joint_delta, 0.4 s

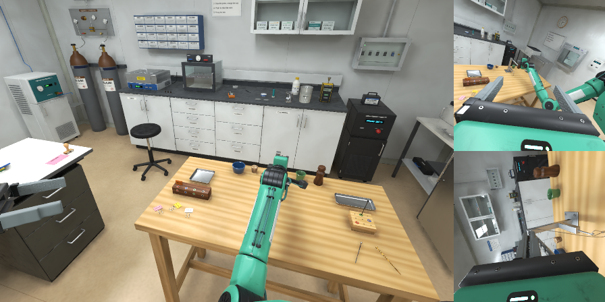R joints 38 -10 47 93 -38 -36 90, 683 -616 208, 59 -77 -26, -19 18 -97, 4. L joints 47 37 -29 108 -65 59 -29, 572 81 424, 5 -99 -11, -98 -8 20, 110. Torso joints 747. Camera 135 -44 704, 76 -42 -50, -49 -87 0

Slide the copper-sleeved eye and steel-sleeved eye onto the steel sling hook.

R512511503480497504503496
